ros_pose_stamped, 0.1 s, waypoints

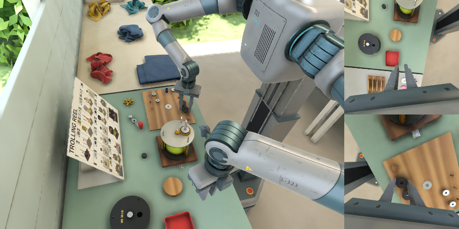R 341 -126 28, 0 0 -100, 85 -53 0, 40. L 452 431 265, 0 0 -100, -97 -25 0, 19. Base. Camera 626 639 874, -18 -65 -74, -97 23 3
right_pose: {position: {x: 0.3411, y: -0.1263, z: 0.0280}, orientation: {x: 0.874, y: 0.486, z: 0.000, w: 0.002}}
right_gripper: {position: 0.0397}
left_pose: {position: {x: 0.4519, y: 0.4307, z: 0.2648}, orientation: {x: -0.790, y: 0.613, z: 0.001, w: 0.001}}
left_gripper: {position: 0.0192}
base: {forward: 0.0000, left: 0.0000, turn_left: 0.000}

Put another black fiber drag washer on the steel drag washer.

right_pose: {position: {x: 0.3431, y: -0.1168, z: 0.0723}, orientation: {x: 0.875, y: 0.484, z: 0.002, w: 0.002}}
right_gripper: {position: 0.0298}
left_pose: {position: {x: 0.4511, y: 0.4304, z: 0.2649}, orientation: {x: -0.791, y: 0.611, z: -0.001, w: -0.001}}
